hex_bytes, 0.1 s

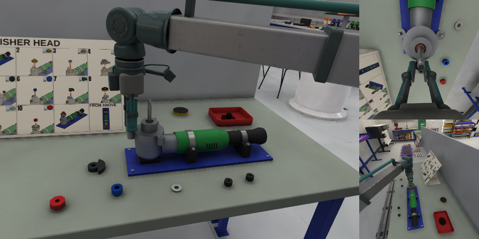R -102 285 549, 0 100 0, 34 0 -94, 18. Base. Camera 403, 3 44 90, 100 -7 0

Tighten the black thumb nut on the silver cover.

800800800800800800A7A800800800
